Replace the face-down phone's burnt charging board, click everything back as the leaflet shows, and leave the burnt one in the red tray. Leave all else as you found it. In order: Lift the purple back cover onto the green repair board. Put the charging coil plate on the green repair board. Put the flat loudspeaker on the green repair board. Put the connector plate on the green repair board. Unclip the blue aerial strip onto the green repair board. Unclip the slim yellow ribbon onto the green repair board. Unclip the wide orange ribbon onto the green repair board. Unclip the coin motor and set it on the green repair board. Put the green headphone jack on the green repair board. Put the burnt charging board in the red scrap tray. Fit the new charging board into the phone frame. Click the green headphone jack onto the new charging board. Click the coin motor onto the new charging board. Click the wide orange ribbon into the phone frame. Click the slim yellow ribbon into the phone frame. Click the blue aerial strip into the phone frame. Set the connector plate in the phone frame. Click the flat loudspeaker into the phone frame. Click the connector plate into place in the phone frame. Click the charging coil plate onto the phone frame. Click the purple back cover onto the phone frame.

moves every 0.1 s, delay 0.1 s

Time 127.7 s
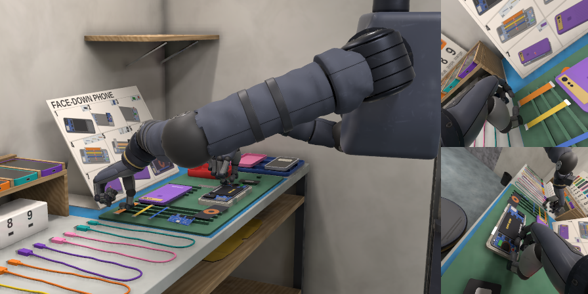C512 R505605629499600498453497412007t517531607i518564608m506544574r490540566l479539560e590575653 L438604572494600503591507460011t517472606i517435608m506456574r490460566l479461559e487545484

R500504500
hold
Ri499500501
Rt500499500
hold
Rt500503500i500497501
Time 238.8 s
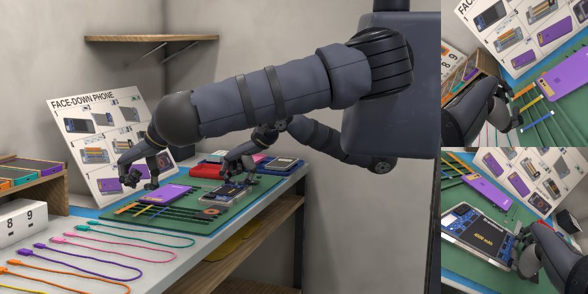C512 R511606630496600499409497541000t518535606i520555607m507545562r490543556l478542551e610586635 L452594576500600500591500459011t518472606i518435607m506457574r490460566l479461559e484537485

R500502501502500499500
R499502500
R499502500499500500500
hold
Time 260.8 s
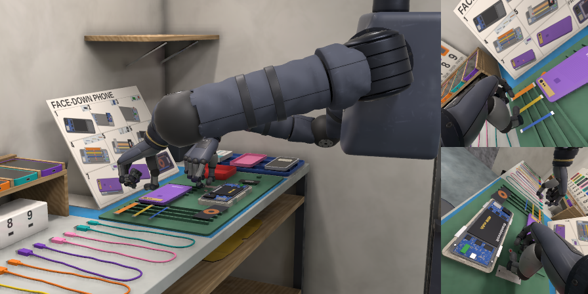C512 R489606626499600498453498412008t517531607i518563608m506543574r490540566l478539559e575571653 L452594576500600500591500459011t518472606i518435607m506457574r490460566l479461559e484537485

R501509500
R500507500
R500505500
R500504500
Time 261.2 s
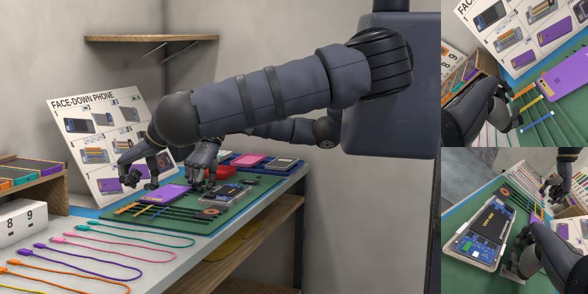C512 R490610626499600498453498412008t517531607i518563608m506543574r490540566l478539559e576572653 L452594576500600500591500459011t518472606i518435607m506457574r490460566l479461559e484537485

hold
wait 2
R500501500t500505500i500495500
R500500500
Ri501495500
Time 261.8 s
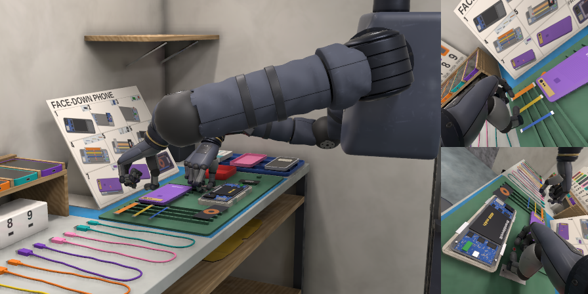C512 R490610626499600498453498412007t517531606i518563608m506543574r490540566l478539559e576572653 L452594576500600500591500459011t518472606i518435607m506457574r490460566l479461559e484537485

Ri501495500
Rt500501500i501495500
Rt500501500i500495500
Rt500498499i500499499
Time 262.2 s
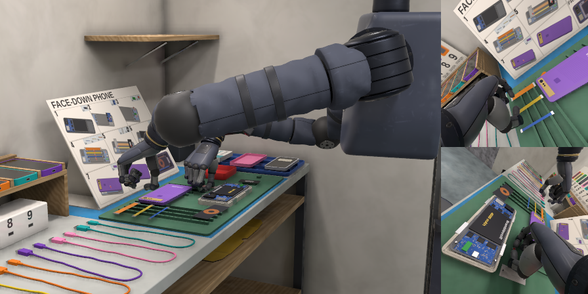C512 R490610626499600498453498412000t517536607i519556608m506543574r490540566l478539559e576572653 L452594576500600500591500459011t518472606i518435607m506457574r490460566l479461559e484537485

Rt500501498i500498498m500500498r500500499l501500499
Rt501503498i501497498m500500497r500500497l501500497
Rm500500497
R500498500i501496499m500500497r500500497l501500497
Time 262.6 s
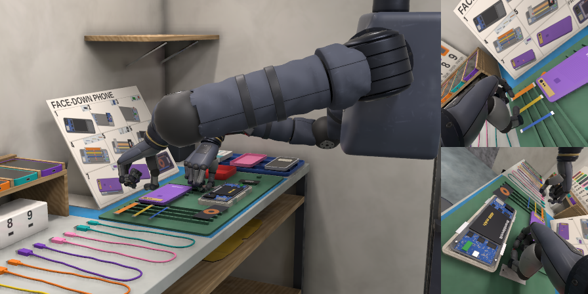C512 R490610626499600498453498412000t517535606i519555607m506543573r490540565l479539558e576572653 L452594576500600500591500459011t518472606i518435607m506457574r490460566l479461559e484537485

R500497500m500500497r500500497l501500498
R500495500t500504499i500496498m500500497l500500498
R500494500m500500497r500500497l500501498
R500492500
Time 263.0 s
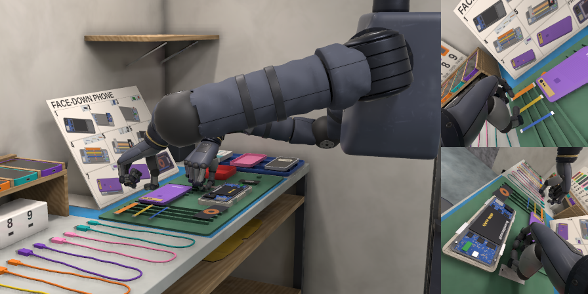C512 R490609626499600498453498412000t518535606i519555608m506543569r490540561l479539555e576572653 L452594576500600500591500459011t518472606i518435607m506457574r490460566l479461559e484537485

R500491500m500500497r500501498l500501498
hold
R500498499
Rm500501499r500501499l500501499
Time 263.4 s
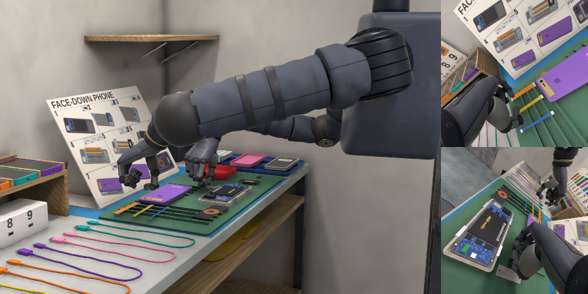C512 R490606626499600498453498412000t517535607i519555608m507544565r490540558l479540553e576571654 L452594576500600500591500459011t518472606i518435607m506457574r490460566l479461559e484537485

hold
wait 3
R500487500
R502475501
R508475502
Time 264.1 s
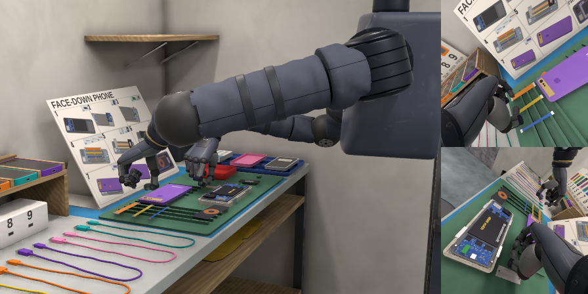C512 R490604626499600498453498412000t517535607i519555608m507544564r490541558l478541552e575571654 L452594576500600500591500459011t518472606i518435607m506457574r490460566l479461559e484537485

R516484503
R528496506
R536506507e536500507
R530514506
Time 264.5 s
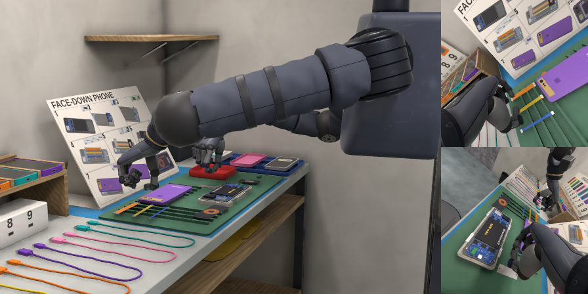C512 R498597628499600498453498412000t517535607i519555608m507544564r490541558l478541552e585569658 L452594576500600500591500459011t518472606i518435607m506457574r490460566l479461559e484537485

R519517504
R508515502
R502511500
R500506500
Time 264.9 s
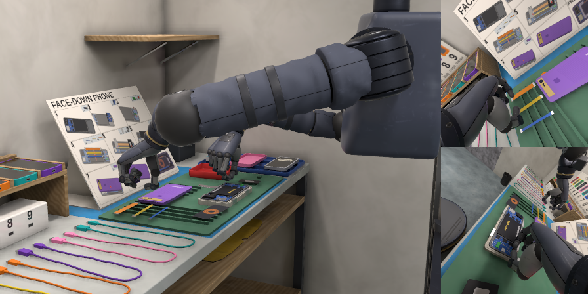C512 R506603629499600498453498412000t517535607i519555608m507544564r490541558l478541552e591569658 L452594576500600500591500459011t518472606i518435607m506457574r490460566l479461559e484537485

R500502500
hold
hold
hold
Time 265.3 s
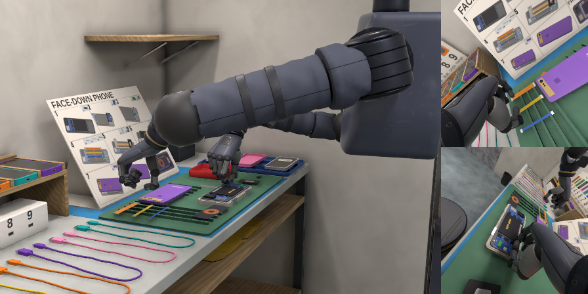C512 R505605629499600498453498412000t517535607i519555608m507544564r490541558l478541552e591570658 L452594576500600500591500459011t518472606i518435607m506457574r490460566l479461559e484537485

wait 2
R500501500
R500502500
hold
R500501500
R500501500
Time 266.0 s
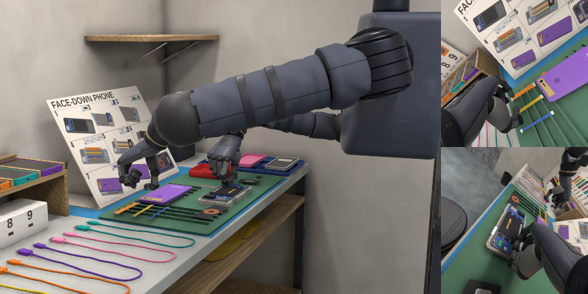C512 R505605629499600498453498412000t517535607i519555608m507544564r490541558l478541552e591570658 L452594576500600500591500459011t518472606i518435607m506457574r490460566l479461559e484537485

R500502500
hold
hold
R500500500
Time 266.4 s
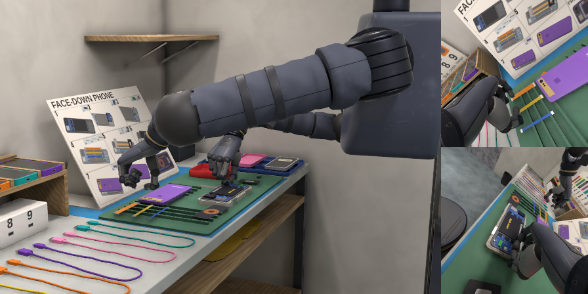C512 R505605629499600498453498412000t517535606i519555608m507544564r490541558l478541552e591570658 L452594576500600500591500459011t518472606i518435607m506457574r490460566l479461559e484537485

Rt500503498i500497498r500501500
Rt500501500i500499500
Rt500499500i500501500r500499500
Rt500498500i500502500r500499500
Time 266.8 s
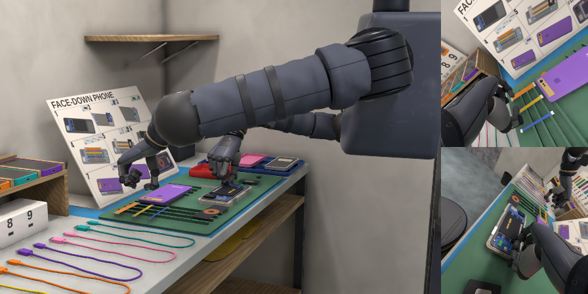C512 R505605629499600498453498412000t517535606i519555608m507544564r490542558l478541552e591570658 L452594576500600500591500459011t518472606i518435607m506457574r490460566l479461559e484537485

Rt500496502i499504500
Rt500495500i499507500m500500502r500500502l500500501
Rt500498500m500499505r500498503
Rt500499499m500500506r500499506l501498505
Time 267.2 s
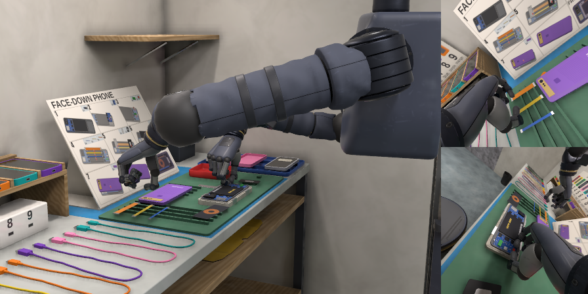C512 R505605629499600498453498412007t517531607i518561608m507544566r490541559l478541552e591570658 L452594576500600500591500459011t518472606i518435607m506457574r490460566l479461559e484537485

Rm500500506l500499504
R500499500m500500505l500500503
Rm500500502r500500502l500500503
R500497500m500500502l500500502
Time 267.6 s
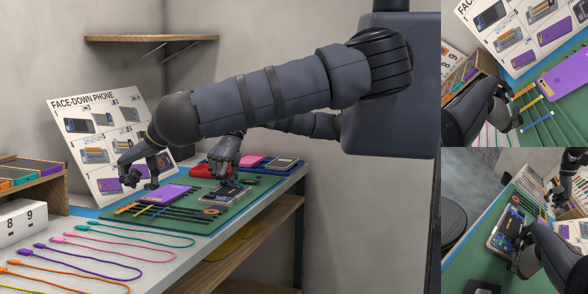C512 R505605629499600498453498412008t517531606i518563608m507544572r490540564l478540556e591570658 L452594576500600500591500459011t518472606i518435607m506457574r490460566l479461559e484537485

R500495500r500500502
R500492500l500500501
R501490499l501499501
R500493500
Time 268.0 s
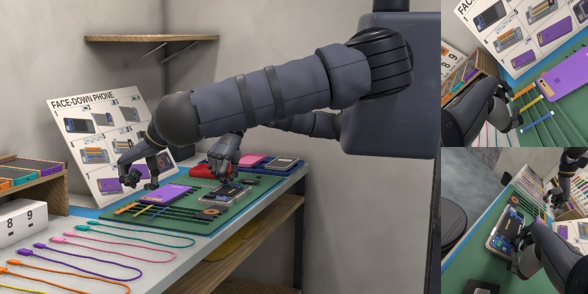C512 R505603629499600498453498412008t517531606i518563608m507544574r490540566l478540559e591569658 L452594576500600500591500459011t518472606i518435607m506457574r490460566l479461559e484537485

R500497500
hold
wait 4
Rt500505500i501495500
R500501500499500500500
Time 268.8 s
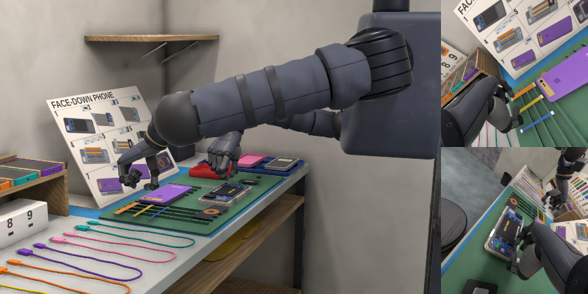C512 R505601629499600498453498412008t517531606i518563608m507544574r490540566l479539559e591569659 L452594576500600500591500459011t518472606i518435607m506457574r490460566l479461559e484537485

R500502501498500501500i500495500
R500502501498500501500i500495500
R500503501498500501500t500501500i500495500
R500505500498500501500t500502500i501495499
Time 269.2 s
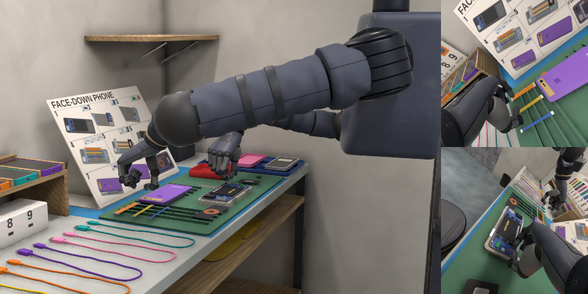C512 R505602629498600496453495412000t517536606i518556608m507544574r490540566l479539559e592569658 L452594576500600500591500459011t518472606i518435607m506457574r490460566l479461559e484537485

R500505500t500503500i501496499
R500504500t500503500
R500504500t500504500
R500505500t500504500
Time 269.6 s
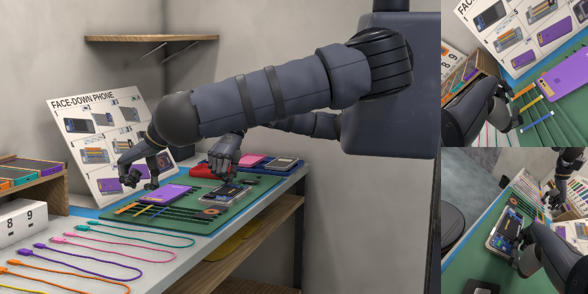C512 R505604630497600494453493412000t517538606i519552608m507544574r490540566l479539559e592570658 L452594576500600500591500459011t518472606i518435607m506457574r490460566l479461559e484537485

R500504500t500504500
R501504500t500502499i500497499
R500504500499500500500t501505497i501494497m500500497r500500498l500500498
R500504500t502508495i502491495r500500497
